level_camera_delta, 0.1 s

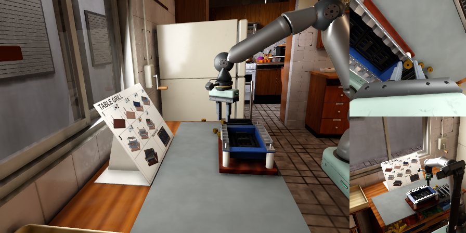R 188 284 898, 1 100 0, -72 1 69, 29. Base. Camera 410, -1 29 96, 100 5 0

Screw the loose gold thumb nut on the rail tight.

R500500500500450500500 B500500500
